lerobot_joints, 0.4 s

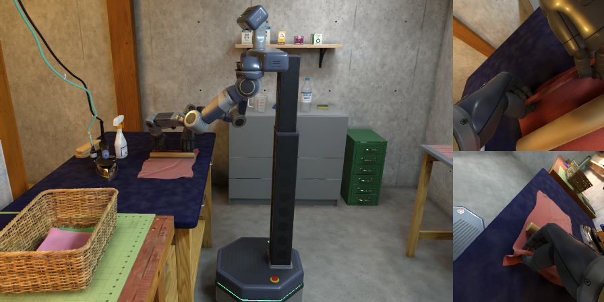R joints 57 26 -75 93 59 -85 -68, 390 -102 875, 0 -1 -100, -1 100 -1, 6, tips 15 32 124, 21 54 125, 4 53 125, -13 57 122, -28 59 110. L joints -11 57 -43 31 70 -63 -69, 555 -105 875, 0 0 -100, 0 100 0, 9, tips 15 -34 125, 21 -60 125, 4 -56 125, -13 -54 122, -27 -58 109. Torso joints 673. Base. Camera 127 1774 1511, 3 -95 -32, -100 -3 0
{"right_j1.pos": 56.9, "right_j2.pos": 25.5, "right_j3.pos": -75.2, "right_j4.pos": 92.6, "right_j5.pos": 58.9, "right_j6.pos": -85.0, "right_j7.pos": -68.5, "right_grip.pos": 6, "right_thumb_x.pos": 14.7, "right_thumb_y.pos": 32.5, "right_thumb_z.pos": 124.4, "right_index_x.pos": 20.7, "right_index_y.pos": 53.9, "right_index_z.pos": 125.5, "right_middle_x.pos": 4.2, "right_middle_y.pos": 53.2, "right_middle_z.pos": 125.3, "right_ring_x.pos": -12.6, "right_ring_y.pos": 56.8, "right_ring_z.pos": 121.6, "right_little_x.pos": -27.9, "right_little_y.pos": 59.0, "right_little_z.pos": 109.6, "left_j1.pos": -11.2, "left_j2.pos": 56.6, "left_j3.pos": -43.1, "left_j4.pos": 30.7, "left_j5.pos": 69.7, "left_j6.pos": -63.5, "left_j7.pos": -69.0, "left_grip.pos": 9, "left_thumb_x.pos": 15.4, "left_thumb_y.pos": -34.0, "left_thumb_z.pos": 124.6, "left_index_x.pos": 21.1, "left_index_y.pos": -59.6, "left_index_z.pos": 125.0, "left_middle_x.pos": 4.1, "left_middle_y.pos": -55.7, "left_middle_z.pos": 125.2, "left_ring_x.pos": -13.0, "left_ring_y.pos": -54.4, "left_ring_z.pos": 122.0, "left_little_x.pos": -27.2, "left_little_y.pos": -58.3, "left_little_z.pos": 109.2, "t1.pos": 673.0, "forward.pos": 0.0, "left.pos": 0.0, "turn_left.pos": 0.0}

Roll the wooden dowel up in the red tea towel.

{"right_j1.pos": 56.5, "right_j2.pos": 25.4, "right_j3.pos": -75.2, "right_j4.pos": 91.9, "right_j5.pos": 59.0, "right_j6.pos": -84.5, "right_j7.pos": -68.7, "right_grip.pos": 0, "right_thumb_x.pos": 14.7, "right_thumb_y.pos": 40.7, "right_thumb_z.pos": 124.9, "right_index_x.pos": 20.7, "right_index_y.pos": 46.5, "right_index_z.pos": 124.8, "right_middle_x.pos": 4.2, "right_middle_y.pos": 46.8, "right_middle_z.pos": 125.7, "right_ring_x.pos": -12.7, "right_ring_y.pos": 48.8, "right_ring_z.pos": 121.7, "right_little_x.pos": -27.1, "right_little_y.pos": 49.3, "right_little_z.pos": 109.6, "left_j1.pos": -11.0, "left_j2.pos": 56.5, "left_j3.pos": -43.2, "left_j4.pos": 30.6, "left_j5.pos": 69.6, "left_j6.pos": -63.6, "left_j7.pos": -69.2, "left_grip.pos": 0, "left_thumb_x.pos": 15.5, "left_thumb_y.pos": -41.9, "left_thumb_z.pos": 124.6, "left_index_x.pos": 21.1, "left_index_y.pos": -53.0, "left_index_z.pos": 125.0, "left_middle_x.pos": 4.1, "left_middle_y.pos": -47.6, "left_middle_z.pos": 125.2, "left_ring_x.pos": -12.0, "left_ring_y.pos": -46.6, "left_ring_z.pos": 122.0, "left_little_x.pos": -27.2, "left_little_y.pos": -50.2, "left_little_z.pos": 109.2, "t1.pos": 672.6, "forward.pos": 0.0, "left.pos": 0.0, "turn_left.pos": 0.0}
